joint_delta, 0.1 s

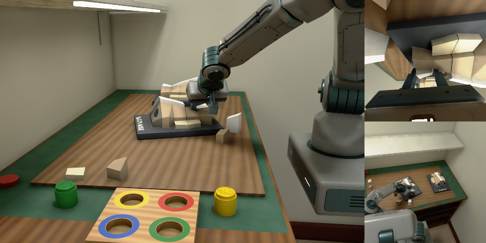R joints -76 45 -80 132 1 27 -102, 452 -72 65, 19 -68 -71, 96 27 0, 42. Torso joints 389. Base. Camera 409 924 334, 10 -95 -30, -99 -10 0

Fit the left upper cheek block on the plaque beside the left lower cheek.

R494496490498498507495507 B500500500
